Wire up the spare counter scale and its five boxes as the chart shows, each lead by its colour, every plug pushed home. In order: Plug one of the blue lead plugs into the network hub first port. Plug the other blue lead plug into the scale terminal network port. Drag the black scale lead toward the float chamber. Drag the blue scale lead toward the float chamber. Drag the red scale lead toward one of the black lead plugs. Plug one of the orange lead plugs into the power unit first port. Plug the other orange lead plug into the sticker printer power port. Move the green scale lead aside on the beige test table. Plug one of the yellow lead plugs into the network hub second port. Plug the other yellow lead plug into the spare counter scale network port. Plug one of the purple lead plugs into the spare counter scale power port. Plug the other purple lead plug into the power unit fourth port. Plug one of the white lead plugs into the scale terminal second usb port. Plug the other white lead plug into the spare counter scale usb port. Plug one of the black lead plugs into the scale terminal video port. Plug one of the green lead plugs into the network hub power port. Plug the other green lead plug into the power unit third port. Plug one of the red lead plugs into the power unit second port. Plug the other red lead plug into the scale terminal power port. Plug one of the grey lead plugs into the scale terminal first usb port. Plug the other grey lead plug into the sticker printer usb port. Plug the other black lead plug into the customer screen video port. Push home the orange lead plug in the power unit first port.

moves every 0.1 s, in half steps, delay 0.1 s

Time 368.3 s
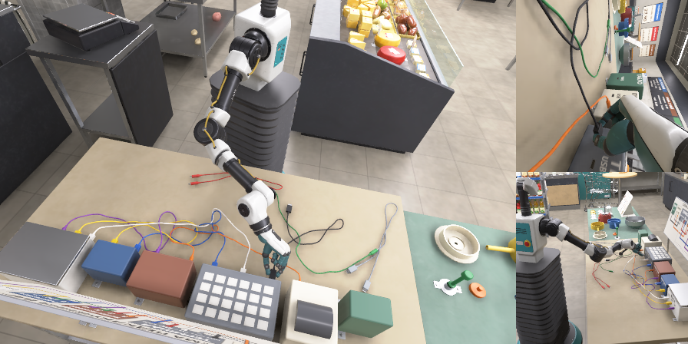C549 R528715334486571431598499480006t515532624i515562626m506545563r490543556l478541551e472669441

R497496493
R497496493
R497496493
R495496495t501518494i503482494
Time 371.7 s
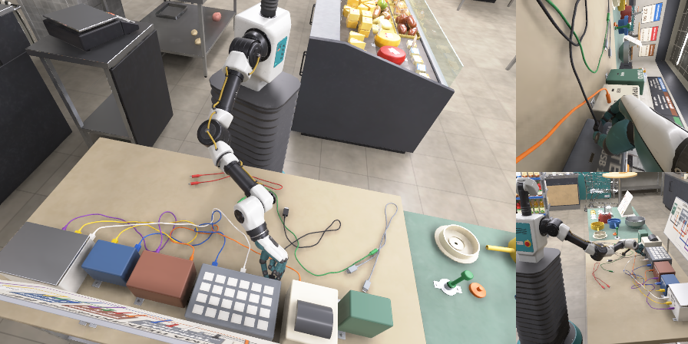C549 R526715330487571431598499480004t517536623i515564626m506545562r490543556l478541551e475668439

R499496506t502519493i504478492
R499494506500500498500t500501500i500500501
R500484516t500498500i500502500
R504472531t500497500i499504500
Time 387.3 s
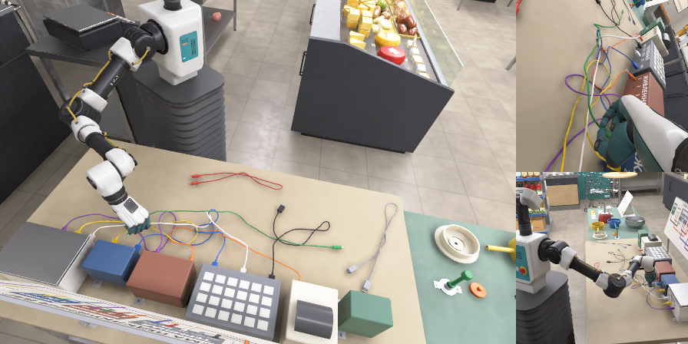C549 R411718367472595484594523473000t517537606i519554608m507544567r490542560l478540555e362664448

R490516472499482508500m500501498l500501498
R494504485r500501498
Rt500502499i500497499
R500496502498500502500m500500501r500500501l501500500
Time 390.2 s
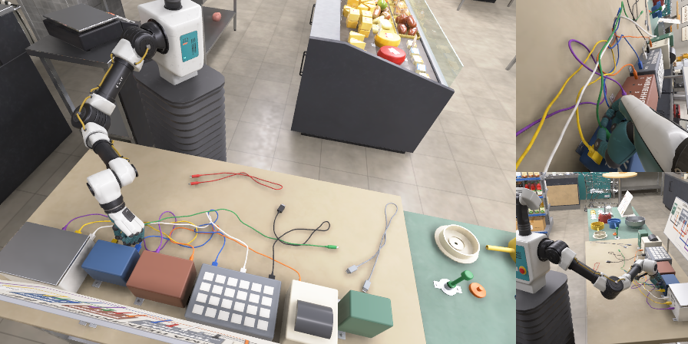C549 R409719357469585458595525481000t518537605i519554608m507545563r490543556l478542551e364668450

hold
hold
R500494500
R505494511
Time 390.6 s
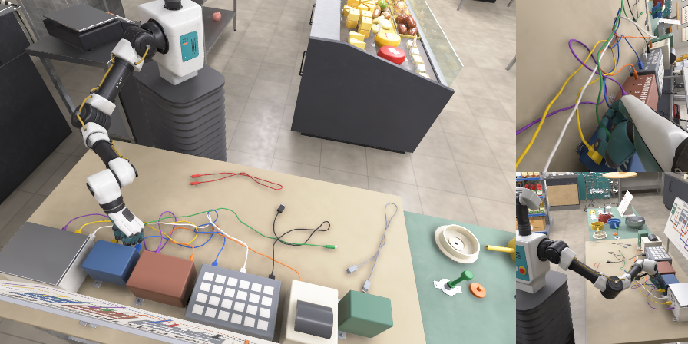C549 R409719357469585457595525481000t518538605i519554608m507545563r490543556l478542551e364668450

R505496511
R505494511t501510495i502490494
Rt502509496i502491495m500501499
Rt502510495i502489494
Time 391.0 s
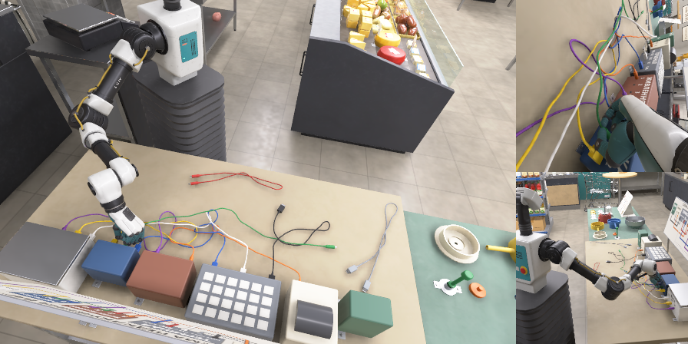C549 R409719357468584457595526481000t517538606i520554608m507545563r490543556l478542551e363668450

Rt502512493i501488492
R503496507t502513493i501488492
R501496504t502509495i501492494m500499503r500499502l500499501
R500496502t501500499i500502498m500499506r500499503l501498505
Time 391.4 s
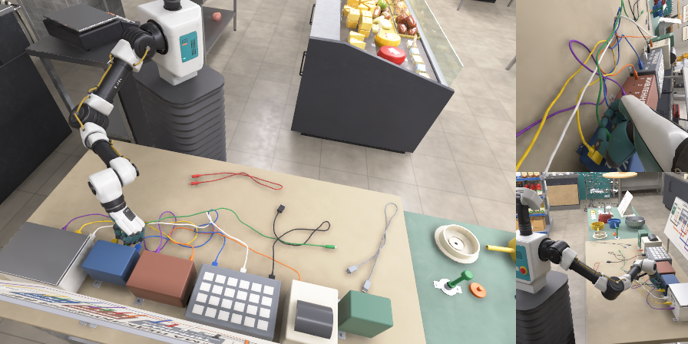C549 R409718357468585457595526480000t517538606i519553608m507546562r490543556l478542551e363668450

R499492504500506498500t500494501i498508499m500498509r500498508l501497506
R503488508498512498500t500494500i496509499m500500506r500499505l501498506
R510480514498518498500t500494500i497508500m500500506
R520474515499524496500t500498500r500500502
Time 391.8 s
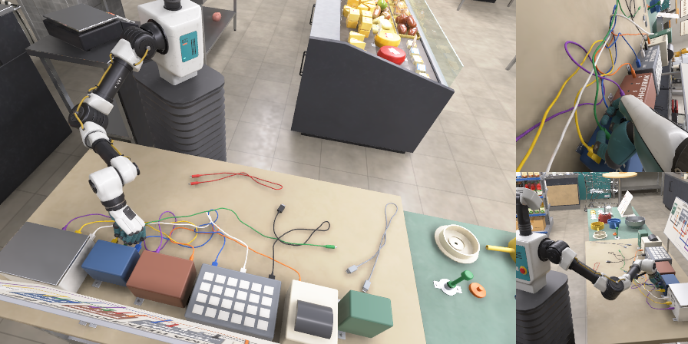C549 R409717358467585458594525475005t517533606i518561607m507544571r490541563l479539557e362667451

R536468519499532494500i499501500r500500502l500500502
R549466523499536494500i500499500r500500502
R563466527497536495500r500500502
R570466530497538495500
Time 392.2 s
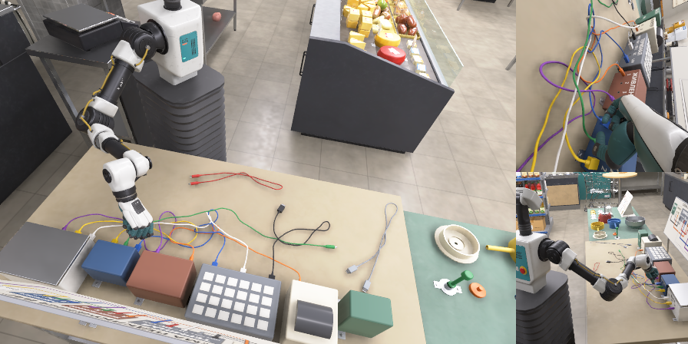C549 R419711363461586467585520451007t517532607i518563607m507544574r490541565l478539560e370675452

R578466531497538495500
R585466530497538495500
R589468531496536497500
R587470528496536497500
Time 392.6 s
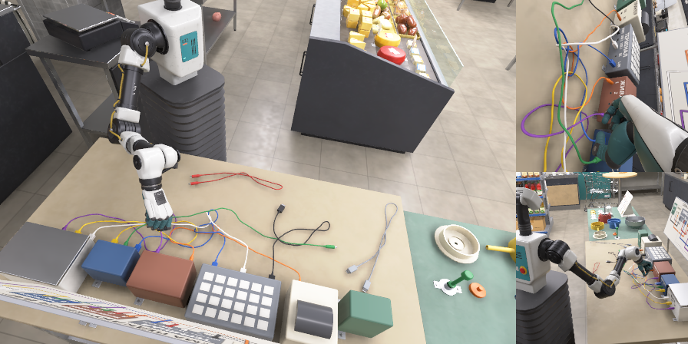C549 R433705368457587475572516432007t517532607i518563607m507544574r490541566l478539560e388684454

R585472528496538497500
R579476527494538497500
R573478524494536497500
R566480521494536497500
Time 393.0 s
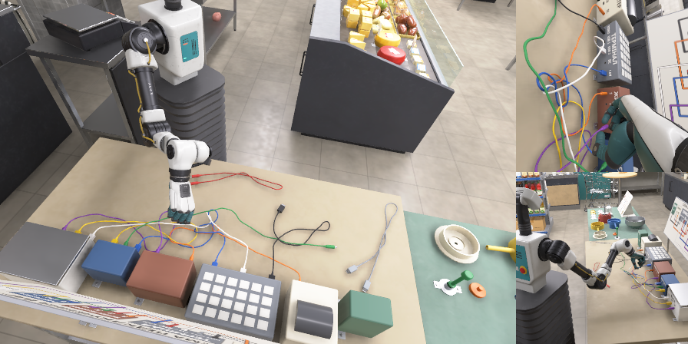C549 R452700374454588486548512413007t517532607i518563607m507544574r490541566l478539560e421687460

R554482518494536497500
R542486516494536499500
R527490512494532499500
R513494508496526499500
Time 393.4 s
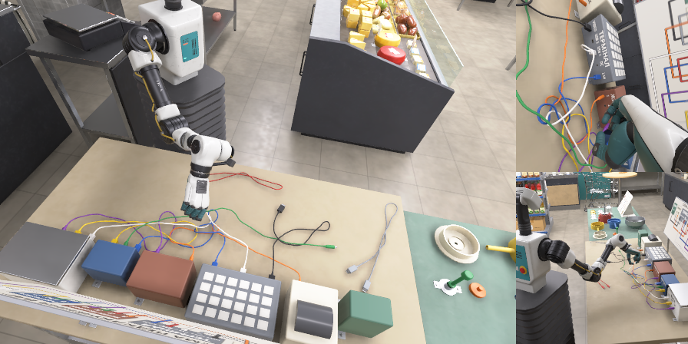C549 R461698377453588494528508404007t517532607i518563607m507544574r490541566l478539560e433684462

R503496505498514500500
R502496502498504500500
hold
hold
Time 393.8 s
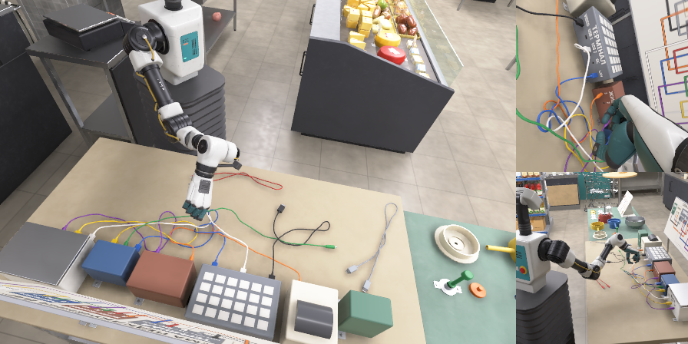C549 R462697377453588496519506402007t517532607i518563607m507544574r490541566l478539560e437682462

hold
hold
R497496504
hold
R497496504
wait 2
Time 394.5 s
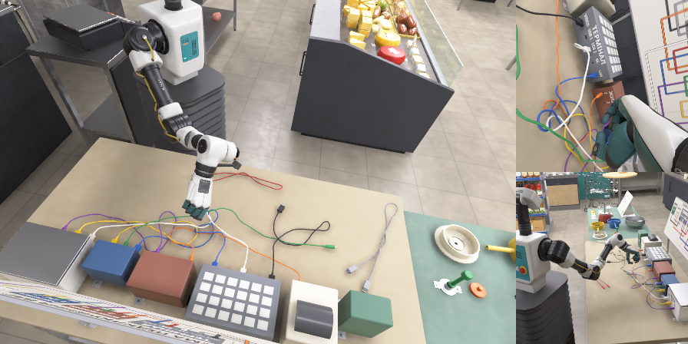C549 R462698377453588496519506402007t517532607i518563607m507544574r490541566l478539560e436682462

hold
B504506497
B512516491
B520528484
B527538479
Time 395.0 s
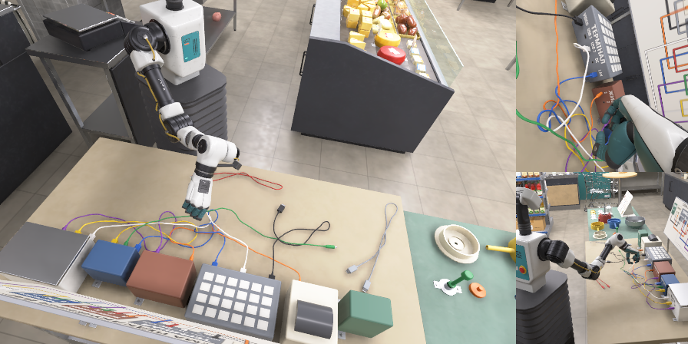C549 R462697378453588497518506402007t517532607i518563607m507544574r490541566l478539560e439682463

B533545475
B537550472
B538551471
B537550472
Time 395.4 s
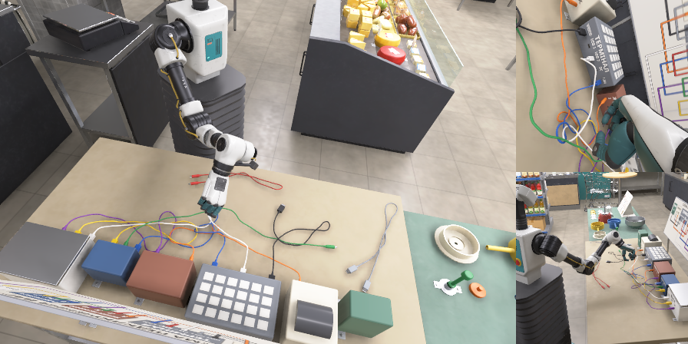C549 R475697381452588500510506401007t517532607i518563607m507544574r490541566l478539560e455682467

B533545475
B528538478
B521529483
B513518490
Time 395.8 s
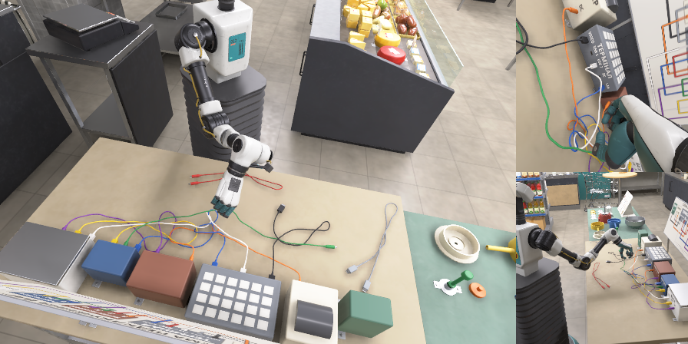C549 R485697382452588504503506400007t517532607i518563607m507544574r490541566l478539560e473682470

hold
hold
hold
hold
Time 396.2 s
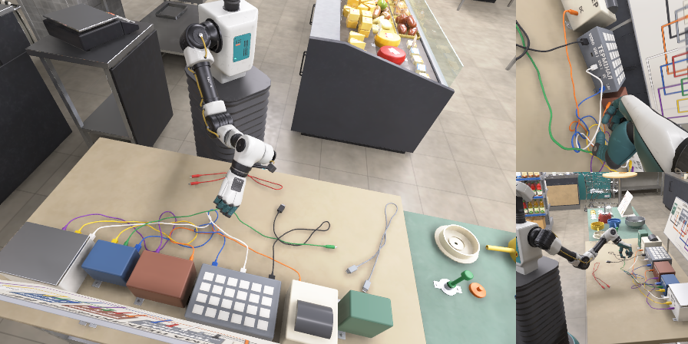C549 R485698382453588505502506400007t517532607i518563607m507544574r490541566l478539560e475682470

hold
hold
hold
hold
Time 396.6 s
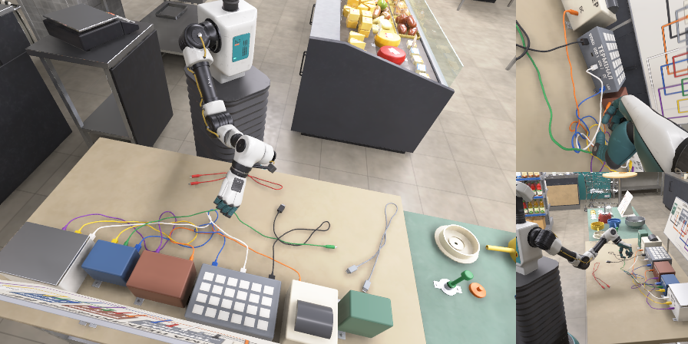C549 R486698382453588504502506400007t517532607i518563607m507544574r490541566l478539560e476682470

hold
hold
R508500503498508500500
R520508505496518499500
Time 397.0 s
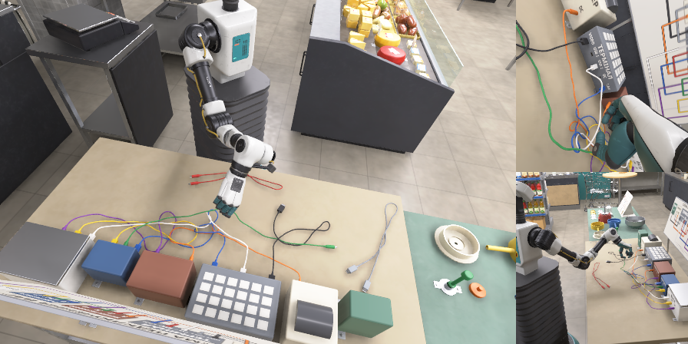C549 R486698382453588505500506400007t517532607i518563607m507544574r490541566l478539560e476682470

R542522506494528499500
R560538504494534501500
R566546503496534501500
R560546502496532501500
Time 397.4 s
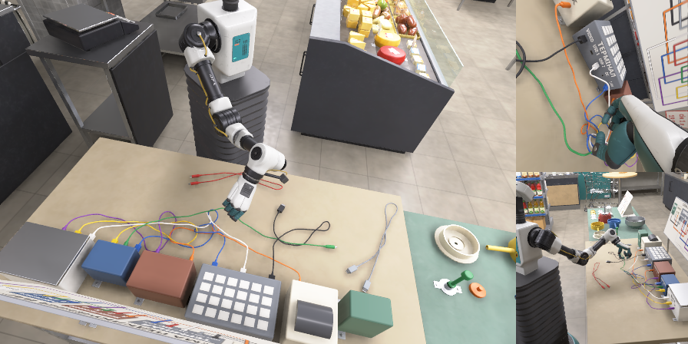C549 R497705382454588513478503402007t517532607i518563607m507544574r490541566l478539560e487675469

R542536504494526499500
R523526505496520499500
R505512505498512500500
hold
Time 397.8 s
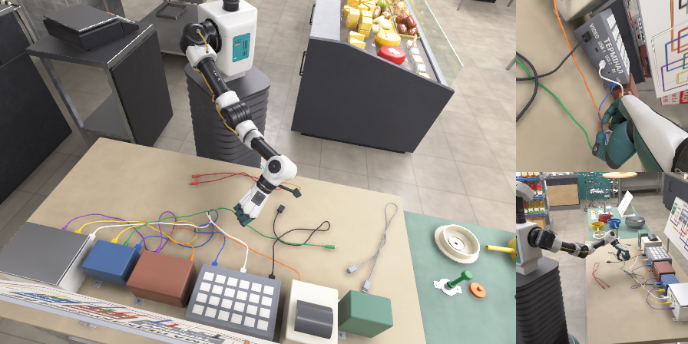C549 R503712383456588517464500407007t517532607i518563607m507544574r490541566l478539560e492669467

R499496504
hold
Rt500501500
R502498502497500493500t501503499i501497499m500500499r500500499l500500499
R504500501494498487500t500502500i500498500m499500500r500499500l501500500
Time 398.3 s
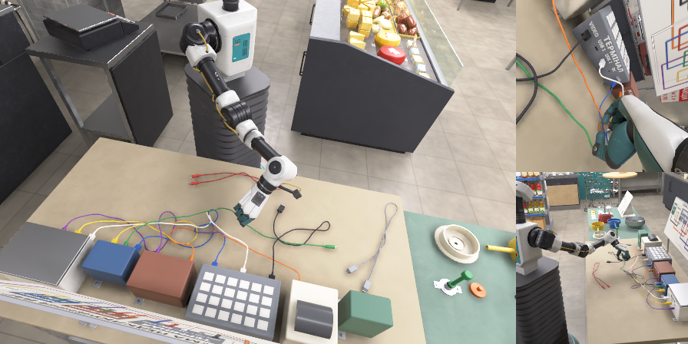C549 R503712383457589517463500407006t517532607i518563607m507544574r490541566l478539560e492668467

R506502499492498483500t500504498i500496499m500500499r500500499l500500499
R510506497493500481500t500499500i500501501m500500501r500500501l501500500
R515510494493500479500t500503499i500497499m500500499r500500499l500500499
R520516491491498479500t500498501i500501501m500500501r500500501l500500501
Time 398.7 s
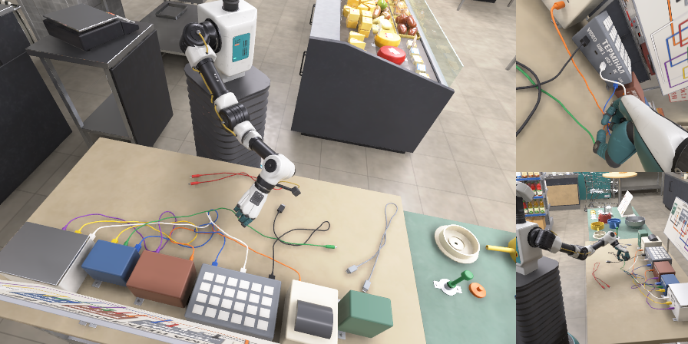C549 R505714382469594512464500407003t518534605i518560607m506544574r490540566l479539559e490673469

R524518489491498479500t500499501
R524522489491500479500
R524524489493500479500
R524528489493498481500
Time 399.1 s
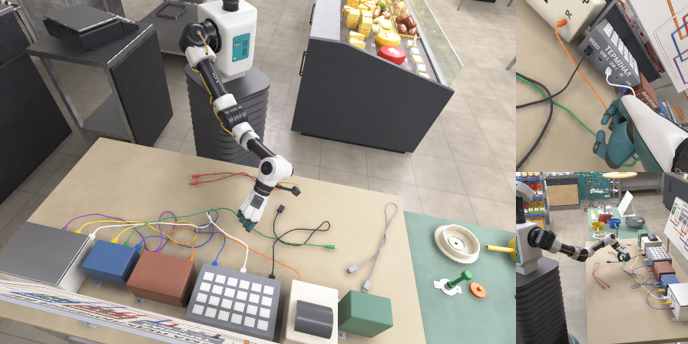C549 R510719378483598506465500406004t518534606i518561608m507544574r490540566l479539560e488674470

R526532489494498485500
R523536491
R519532495
R510522497498500498500
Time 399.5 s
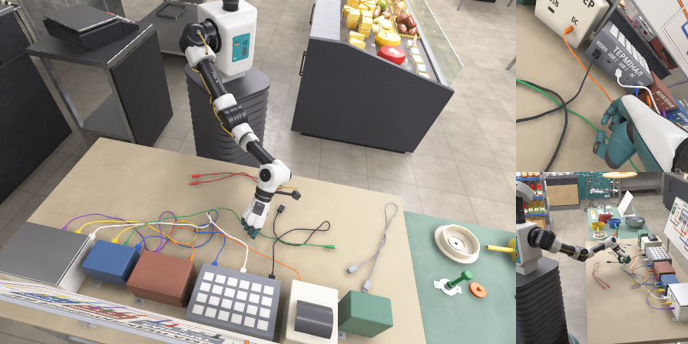C549 R515726376491600504465500406004t518534606i518561608m507544574r490540566l479539560e489672469

R502510500
R500500502
hold
hold
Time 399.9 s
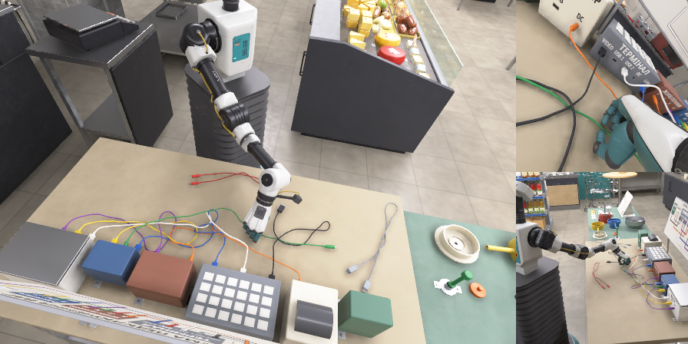C549 R517729375492600503465500406004t518534606i518561608m507544574r490540566l479539560e490670468

Rt500505500i500495500
hold
hold
Ri501495501
hold
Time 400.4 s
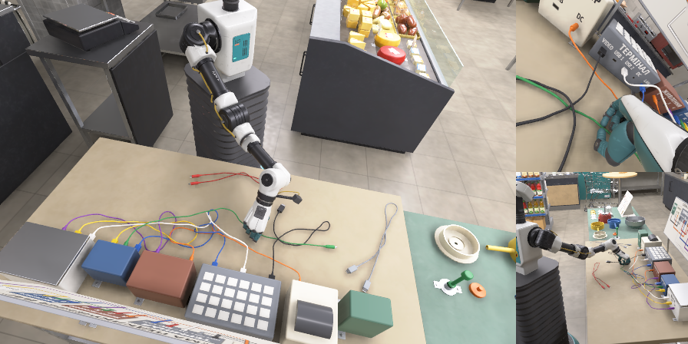C549 R517729375492600503465500406000t518538607i519556608m507544574r490540566l479539560e490670468

Rt500496500i501495500
Ri500495499
Ri500495498
Rt500501499i500498499
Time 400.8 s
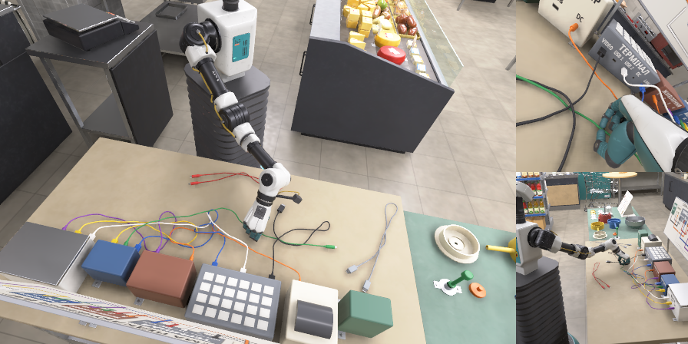C549 R517729375492600503465500406000t518535607i519552608m507544574r490540566l479539560e490670468

Rt500504499i500498499m500500499r500500499l500500499
Rt500507498i501496498m500500497r500500497l501500497
Rt500508497i501495497
Ri501494497m500500497r500500497l501501497
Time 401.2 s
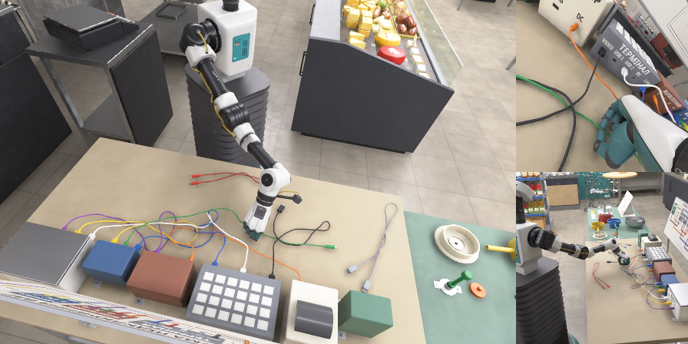C549 R517729375492600503465500406000t518536607i519551607m507544573r490540565l479539559e490670468

Rm500500497r500500497l501500497
Rm500500497r500500497
Rm500500497r500500497l500500498
Rt500507497m500500497r500500497l500500498
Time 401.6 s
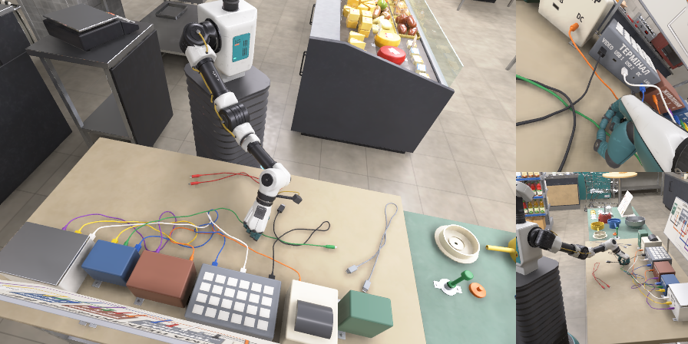C549 R517729375492600503465500406000t518536607i519550607m507544569r490540561l480539555e490670468

R493496507m500500497l500500498
R480492511500502502500m500500497r500501498l500501498
R463488517499502504500t501507496m500500497
R451482521501504504500r499501498l500501499
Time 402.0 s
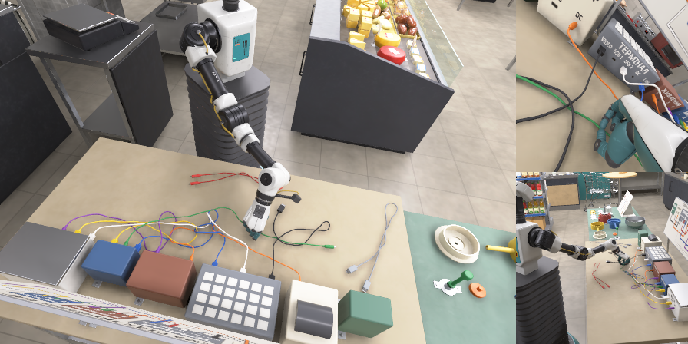C549 R514729376491600503465500406000t518537607i519551608m507544565r491540558l479540552e488675470

R444482526501504504500m500501498r499501499l500501499
R443482528501504504500i501494496
R443488530501504504500r500502499l500501499
R445490531501504504500
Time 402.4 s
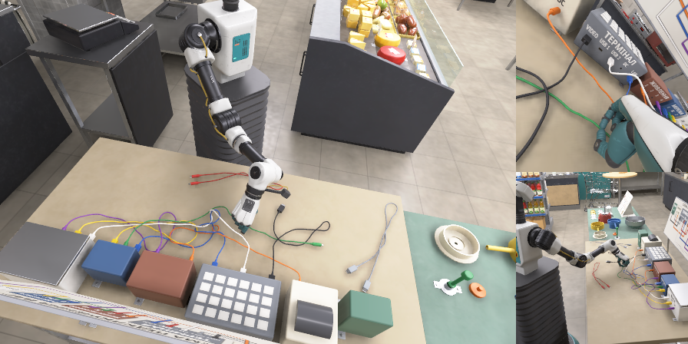C549 R503726382489599504462499407000t518537607i519550607m507545563r490541557l478541551e479685475

R443492532503504505500
R445492533501504504500
R445494535501504504500
R444496537501504504500
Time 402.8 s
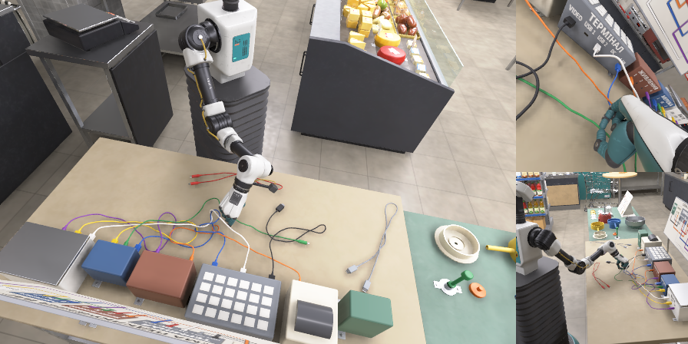C549 R492725387487599505460499408000t518537607i519550607m507545563r490543556l478542551e473690479

R445496535
R447498535502502502500
R445500535503502505500
R445500535
